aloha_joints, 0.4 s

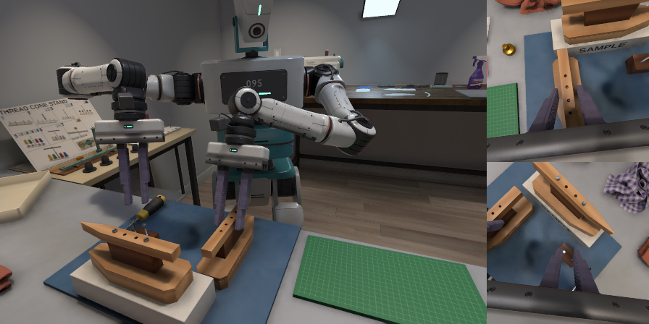R joints 108 61 -98 114 -93 83 43, 487 -278 149, 31 -1 -95, 17 -98 7, 22. L joints 69 3 -66 93 -135 96 51, 512 -82 92, 42 -18 -89, -40 -92 0, 38. Torso joints 298. Camera 982 -40 422, -92 -1 -38, 1 100 -6
[1.196, 0.049, -1.151, 1.616, -2.351, 1.683, 0.898, 0.30, 1.890, 1.058, -1.717, 1.986, -1.631, 1.453, 0.744, 0.17, 0.298]

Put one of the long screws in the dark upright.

[1.225, 0.038, -1.130, 1.607, -2.324, 1.711, 0.893, 0.30, 1.848, 0.972, -1.704, 1.811, -1.504, 1.524, 0.144, 0.17, 0.299]
